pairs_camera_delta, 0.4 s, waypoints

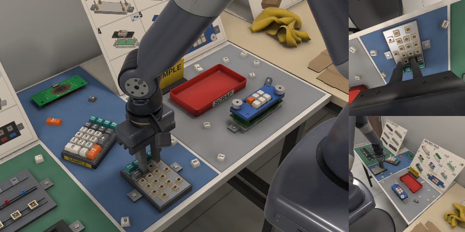R -53 93 850, 2 74 67, -74 46 -49, 24. Base. Camera 1477, 0 -75 -66

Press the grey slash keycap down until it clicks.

position x=-4 y=-11 z=+0 rotation rx=+0.7 ry=+1.9 rz=+1.0 grip=+4 | base forward=+0 left=+0 turn_left=+0.0
